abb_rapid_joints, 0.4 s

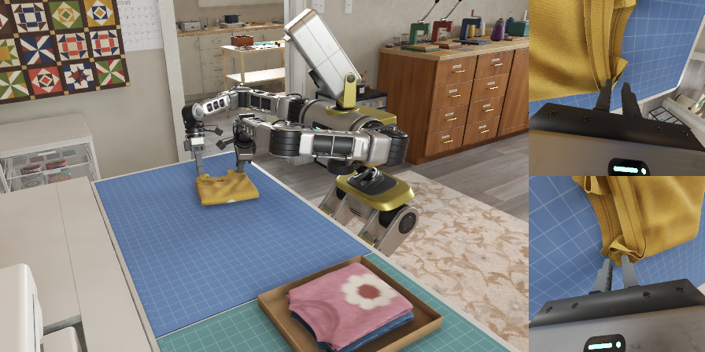R joints 99 74 -97 105 107 -77 -136, 428 -304 804, 9 33 -94, 24 91 34, 18. L joints 99 -16 -95 84 97 -58 84, 294 -254 807, -3 -43 -90, -27 -87 42, 18. Torso joints 227. Base. Camera 865 993 1395, -43 -80 -42, -87 49 -3
T_ROB_R: MoveAbsJ [98.8,73.7,-96.7,104.6,107.0,-76.9,-135.9], vmax, fine, tool0;
T_ROB_R: g_MoveTo 17.9;
T_ROB_L: MoveAbsJ [99.4,-16.1,-95.0,84.2,97.3,-58.1,84.2], vmax, fine, tool0;
T_ROB_L: g_MoveTo 18.4;
Set_torso [227.2];
Set_base [0.0,0.0,0.0];

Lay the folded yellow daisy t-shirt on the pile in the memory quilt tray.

T_ROB_R: MoveAbsJ [100.9,71.6,-95.7,104.2,105.7,-82.0,-133.0], vmax, fine, tool0;
T_ROB_R: g_MoveTo 19.4;
T_ROB_L: MoveAbsJ [100.2,-15.5,-93.2,84.4,98.1,-59.0,84.0], vmax, fine, tool0;
Set_base [-0.1,0.0,0.0];
